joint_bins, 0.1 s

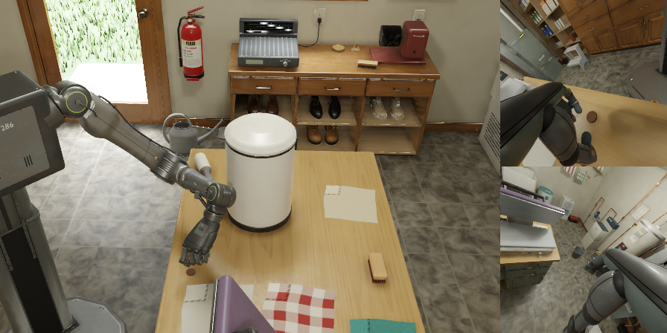R joints 67 58 85 54 -115 13, 688 -495 1487, 0 0 -100, 100 0 0, 114, tips 18 -13 147, 25 124 148, 5 125 149, -15 125 145, -33 123 122. L joints 15 36 94 -108 96 112, 531 386 956, -1 4 -100, -13 99 4, 26, tips 20 -25 128, 20 -86 129, 8 -52 88, -12 -48 79, -25 -47 71. Torso joints 908. Camera 1510 -324 2253, -57 55 -60, 69 72 1

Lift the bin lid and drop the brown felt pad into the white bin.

128 128 128 128 128 128 255 128 128 128 128 128 128 128 128 128 128 128 128 128 128 128 127 126 130 126 128 129 58 128 128 128 128 128 128 128 128 128 128 128 128 128 128 128 128
